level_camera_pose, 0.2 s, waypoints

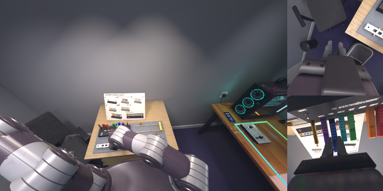R -218 807 434, -8 45 89, -100 0 -9, 17. L -485 718 155, -34 93 15, 89 27 36, 22. Base. Camera 932, 0 70 72, 100 0 0
R445702359492545589400500491017 L379680289466593515589527536022 B500500500

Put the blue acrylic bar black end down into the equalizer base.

R445702360492545589400500491000
